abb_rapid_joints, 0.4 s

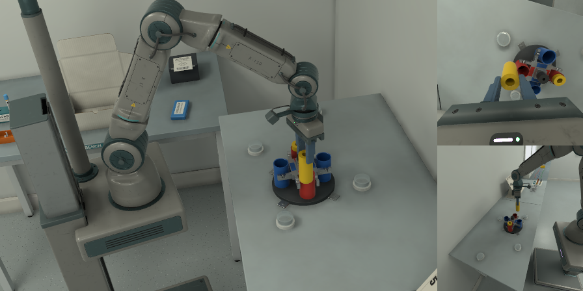R joints 19 20 -6 103 3 57 -32, 499 -194 1049, 0 0 -100, -10 100 0, 36. Torso joints 535. Base. Camera 30 -1281 1976, 17 78 -60, 95 -30 -11
MoveAbsJ [18.7,20.0,-6.4,102.9,2.6,57.2,-31.6], vmax, fine, tool0;
g_MoveTo 35.6;
Set_torso [534.9];
Set_base [0.0,0.0,0.0];

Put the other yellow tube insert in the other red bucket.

MoveAbsJ [14.3,20.9,-4.9,102.2,2.3,56.9,-25.8], vmax, fine, tool0;
g_MoveTo 25.7;
